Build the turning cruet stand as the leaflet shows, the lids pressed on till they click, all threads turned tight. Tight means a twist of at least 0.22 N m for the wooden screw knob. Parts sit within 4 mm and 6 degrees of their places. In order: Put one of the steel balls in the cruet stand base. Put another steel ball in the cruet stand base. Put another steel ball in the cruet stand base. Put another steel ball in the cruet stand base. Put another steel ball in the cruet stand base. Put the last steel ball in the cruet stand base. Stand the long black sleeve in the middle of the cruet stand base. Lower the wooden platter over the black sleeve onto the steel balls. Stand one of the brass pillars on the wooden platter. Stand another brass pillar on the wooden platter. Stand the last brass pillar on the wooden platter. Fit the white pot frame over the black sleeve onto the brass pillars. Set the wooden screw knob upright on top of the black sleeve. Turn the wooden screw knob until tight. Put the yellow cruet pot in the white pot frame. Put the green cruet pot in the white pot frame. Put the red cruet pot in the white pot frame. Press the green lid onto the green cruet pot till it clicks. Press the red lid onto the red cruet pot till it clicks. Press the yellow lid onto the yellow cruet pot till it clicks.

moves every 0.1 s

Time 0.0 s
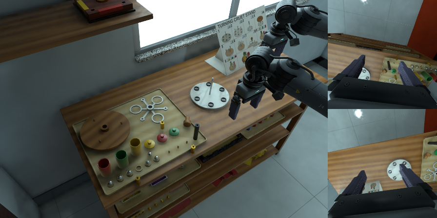C547 R609660469500600500416500446094e693624440 L571666402500600500416500446094e631619336

hold
R504500500501499501500 L498500498500498500500
R511501501502498502500 L495501496500494500500
R523502502504496503500 L491503492500487500500
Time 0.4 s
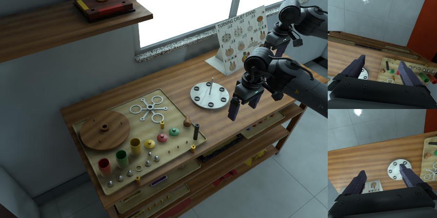C547 R612660469498600502417499445094e696625439 L569667401500600500419500441094e631620336

R535502503506494505500 L484504488500480500500
R547502503508492507500 L481505485500475500500
R555503504510490509500 L479505483500473500500
R558503504510489509500 L478505483500473500500
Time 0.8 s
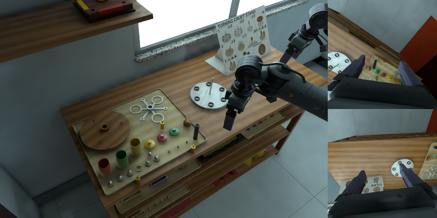C547 R634661471485598514425498434094e722627435 L560669394500600500448501415094e632621340

R558503504510489509500 L478505483499473500500
R554502503510490509500 L478505483499473501500
R549501502509491508500 L478505482500472501500
R537501502507493505500 L477505483500472500500
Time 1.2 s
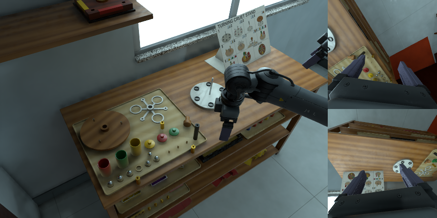C547 R657661472470592524436499423094e753618421 L551671386500600500489500401094e629623345

R523501502504496503500 L477505483500473500500
R511501503502498502500 L477505483500473501500
R505501500 L477505482499473500500
L478505484499473500500
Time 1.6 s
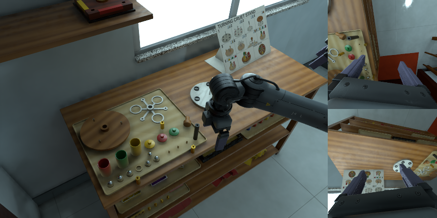C547 R662662472467591526439500421094e757613411 L540674378501600500531500405094e623625349

L479504485500475501500
L484504487500480500500
L489502491500486500500
L494501495499493500500
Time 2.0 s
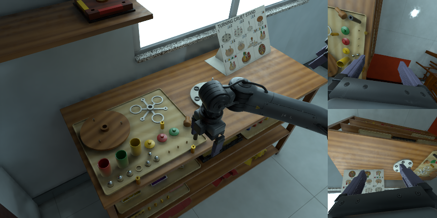C547 R662662473467591526439500421094e757613411 L534675373500600500556500417094e618626351

L498500499499498500500
L500500500
hold
hold
B499504495
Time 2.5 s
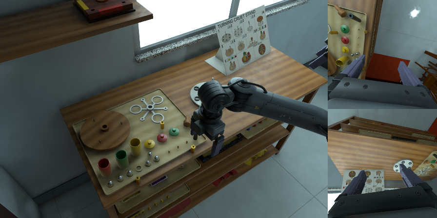C547 R662662473467591526439500421094e757613411 L534675373500600500556499417094e617626351

B497515482
B495529465
B494542450
B493550440
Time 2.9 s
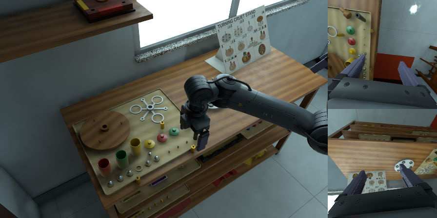C547 R661662463470591529429500429094e750613394 L522675380500600499546499411094e605626348

B493553437
B493551439
B493545445
L501500501501500500500 B495535457
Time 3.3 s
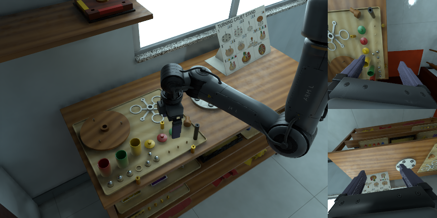C547 R657662449476591534418500443094e731613365 L505675393500600499529499404094e580626347

B497522474
B499508490
hold
hold
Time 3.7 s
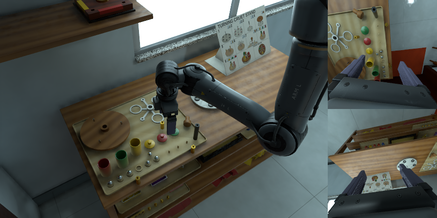C547 R656662448477591535416500446094e726613358 L503675396500600500526500403094e574626348

hold
hold
hold
hold
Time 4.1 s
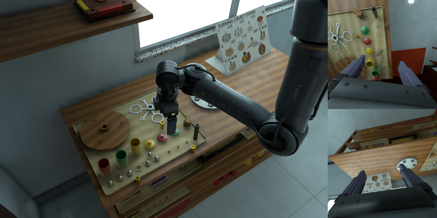C547 R656662448477591535416500446094e726613359 L503675396500600500526500403094e574626348

R500502500 L500502500
R500506500e500506500 L500506500e500506500
R500512500e499514499 L500512500e499514499
R500518500e499519500 L500518500e499519499
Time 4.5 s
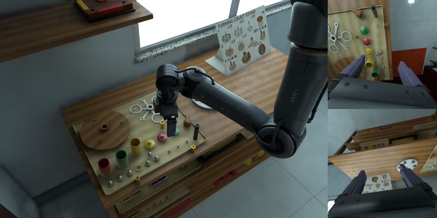C547 R656666448477591535416500446094e726616358 L502679396500600500526500404094e575629348

R500523500e503520502 L500523500e501520502
R500526500e505519504 L500526500e503521504
R500523500e502520502 L500523500e502520502
R499519500e500520500 L500519500e500520499
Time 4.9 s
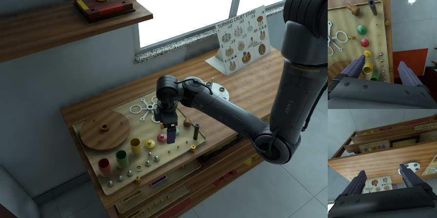C547 R656677448477591535416500446094e727625360 L503690396500600500526500404094e575638349

R499519500e499520499 L500519500e499520499
R500520499e500520500 L500520500e500520500
R500520499e500520500 L500520500e500520500
R500519500e500520500 L500519500e500520500
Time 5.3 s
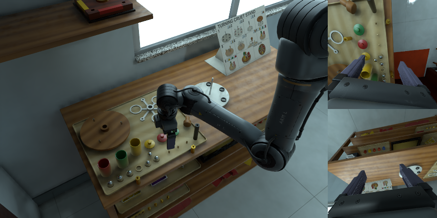C547 R656686448477591535416500446094e727634360 L503699396500600500526500403094e575647349

R500519500e500520500 L500519500e500520499
R500520500e500520500 L500520500e500520500
R500519500e499520499 L500519500e499520499
R500519500e499520499 L500519500e499520499
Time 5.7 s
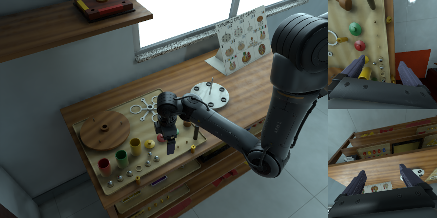C547 R656694448477591535416500446094e727643359 L502708396500600500526500403094e575656349

R500520500e500520500 L500520500e500520500
R500519500e499520499 L500519500e500520499
R500514500e496521497 L500514500e497519497
R500508500e496514497 L500508500e497513496
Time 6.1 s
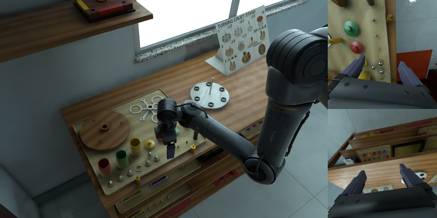C547 R656702448477591535416500446094e726652359 L503715396500600500526500403094e575665348

Re498505499
hold
L500501500
hold
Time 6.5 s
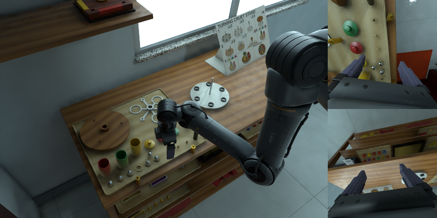C547 R656702448477591535416500446094e726653358 L502715396500600500526500403094e574666348

hold
L495503499500503500487
L490507497500507500460
L483513495500512500460
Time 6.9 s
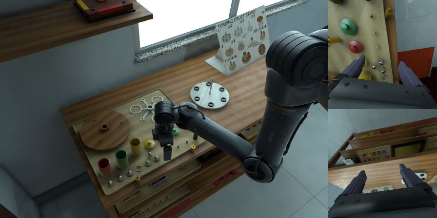C547 R656702448477591535416500446094e726653358 L499717395500600500519500402091e574667350

L478516493500516500460
L480513494500514500460
L487509496500509501465
L494505498500504501500
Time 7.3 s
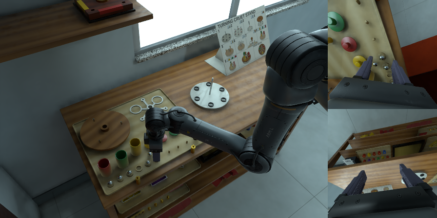C547 R656702448477591535416500446094e726653358 L492722393500600500501500400054e573668358

hold
hold
hold
hold
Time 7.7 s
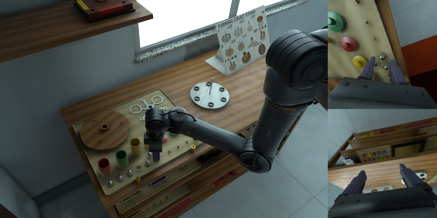C547 R656702448477591535416500446094e726653358 L492723393500600500501500400035e573668358

hold
hold
L499504500
L499509500
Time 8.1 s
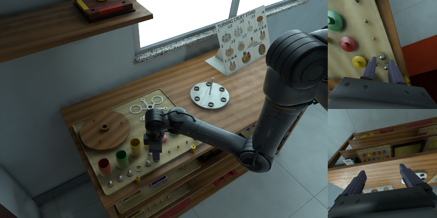C547 R656702448477591535416500446094e726653358 L492724393500600500501500400035e573668359

L500515501499500500500
L500519501
L499516501
L500511500500501500465
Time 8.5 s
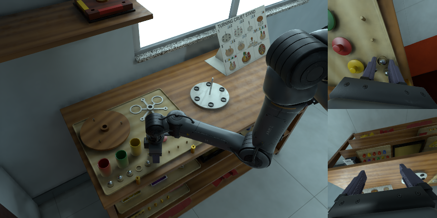C547 R656702448477591535416500446094e726653358 L492731393500600499501499400035e574668362

L500506500
hold
hold
hold
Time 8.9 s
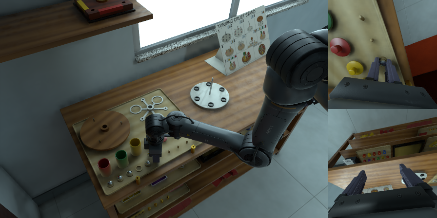C547 R656702448477591535416500446094e726653358 L491732393500600499500499400019e574668363

hold
L500498500
L500492500
L500486500
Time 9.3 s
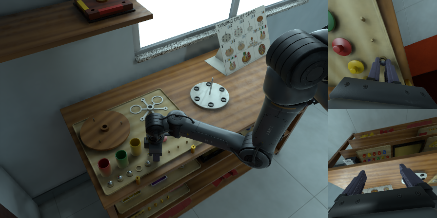C547 R656702448477591535416500446094e726653358 L492729393500600499500499400018e574668362

L502480503500505500500
L507477508500511500500
L511483513500517500500
L514491517500521499500
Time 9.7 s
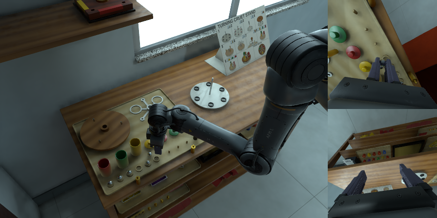C547 R656702448477591535416500446094e726653358 L495721397500600499480499402018e573667357

L516495520501524499500
L516495521501526500500
L517495522500527500500
L518495522500527500500
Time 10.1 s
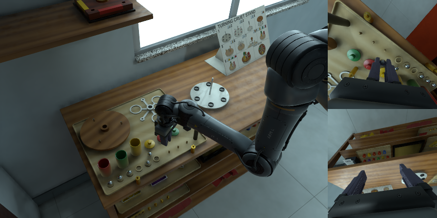C547 R656702448477591535416500446094e726653359 L503719407500600499443499418018e575667355

L518494522500527500500
L519494523500527500500
L519494524500527500500
L520493525500526499500
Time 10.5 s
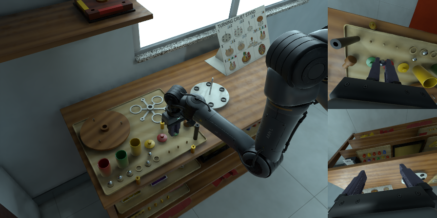C547 R656702448477591535416500446094e726653359 L511716417500600499414499449018e576667355

L520492526501526499500
L521492527501527500500
L523492527500527500500
L523491528500527500500
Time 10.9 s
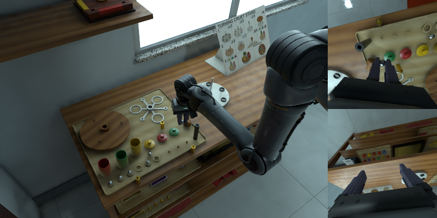C547 R656702448477591535416500446094e726653359 L521713429500600500401500488018e575667357

L523491531500526500500
L525491532500526499500
L527490533500527499500
L529489536501527500500
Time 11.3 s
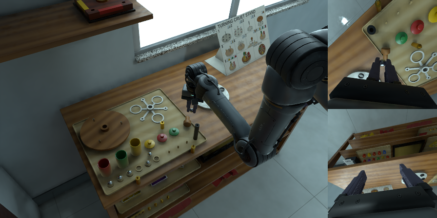C547 R656702448477591535416500446094e726653359 L532708444500600500404500530018e573668363

L531489538500527500500
L532488541500526499500
L535487544500525499500
L538486547501525500500
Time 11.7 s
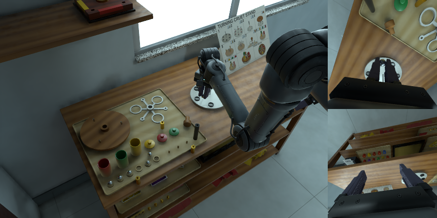C547 R656702448477591535416500446094e726653359 L547703463500600500424500565018e572667376

L539486548501523500500
L538487548500520499500
L537492547500516499500
L537501545501512500500
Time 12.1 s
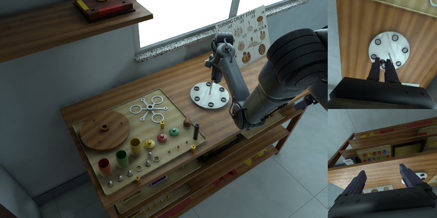C547 R656702448477591535416500446094e726653359 L564699485500600500446500584018e573662395

L535518542501509500500
L531533538500506500500
L523541529500503500500
L515541520501501499500
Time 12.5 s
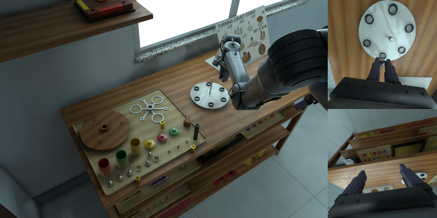C547 R656702448477591535416500446094e726653359 L576713500500600499453501588018e573654409

L507533509
L502522502
L500511499
hold
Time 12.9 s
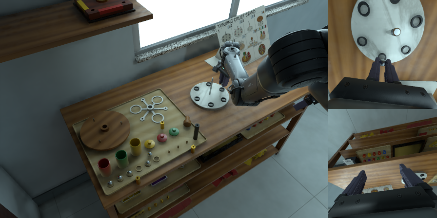C547 R656702448477591535416500446094e726653359 L578721501500600500453500588018e573652412

hold
L499500500
L499501500
L500504500
L500508500
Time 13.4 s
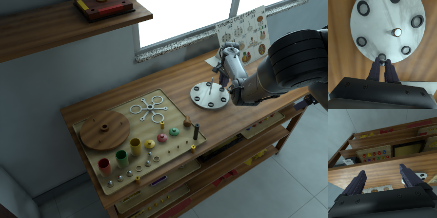C547 R656702448477591535416500446094e726653358 L578722501500600500453500588018e572652412

L501512500500500501500
L501514500
L500512500
L499508500501500500513
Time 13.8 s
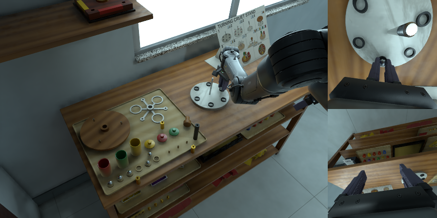C547 R656702448477591535416500446094e726653358 L578728501500600500453500588018e572651414

L500504500
hold
L500500500
L500499500
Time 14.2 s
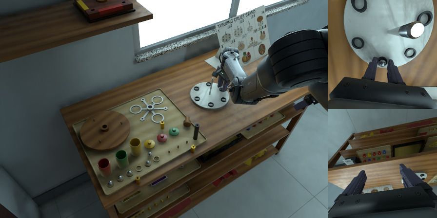C547 R656702448477591535416500446094e726653358 L578728501499600501453499588031e572651414

L500492500
L499483499
L495468495500498500500
L490456489499496500500
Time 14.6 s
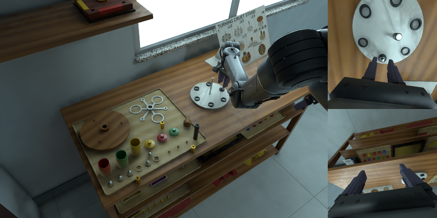C547 R656702448477591535416500446094e726653358 L576717500499600501451499587031e572654411

L484450483499493500500
L479450478500490500500
L473464470500487500500
L467481463499484500500
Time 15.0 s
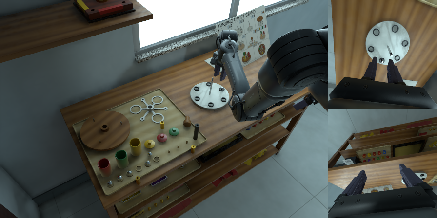C547 R656702448477591535416500446094e726653358 L566699488499600501437499578031e573659401

L461496457499481500500
L457504453499479500500e490514460
L456507451499478500500
L456507451500478500503
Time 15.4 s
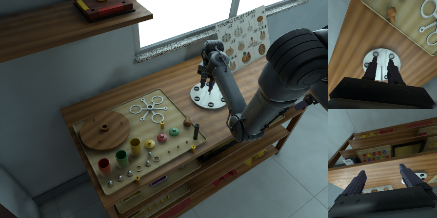C547 R656702448477591535416500446094e726653358 L547700467500600500415500553031e570665384

L456508452500479500500
L455508452499479500500
L455508452499478500500
L456508452500478500500
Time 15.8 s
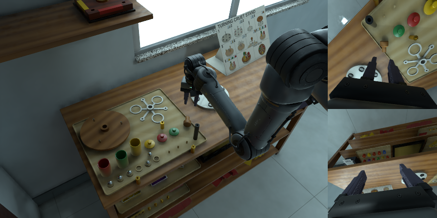C547 R656702448477591535416500446094e726653358 L527704446500600500403500522034e570667369

L457508452500479500500
L456508452499479500500
L455507452499479501500
L456507453500479501500
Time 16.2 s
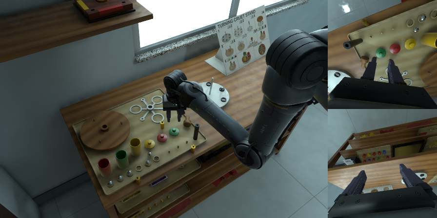C547 R656702448477591535416500446094e726653358 L507707424500600500401500490034e572668362

L456508452500479500500
L457508453500479500500
L459508457499480501500
L464511462499483500500
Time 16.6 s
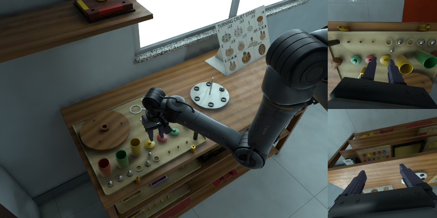C547 R656702448477591535416500446094e726653358 L489711403500600500409500459034e570668362

L475519474500488500500
L487527488500494501500
L496526496
L500519500
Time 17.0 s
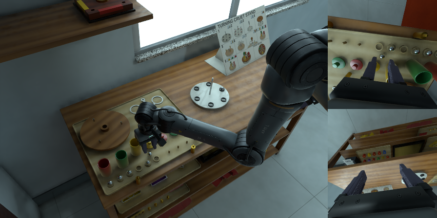C547 R656702448477591535416500446094e726653359 L484721397500600500412500452034e568668364

L500510501500500500500
hold
hold
L500500500
L500501500
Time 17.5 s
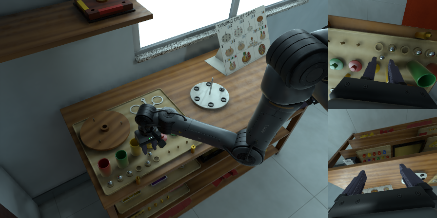C547 R656702448477591535416500446094e726653359 L484723398500600500412500452034e568668364

L500504500
L500509500
L501515500
L501518501
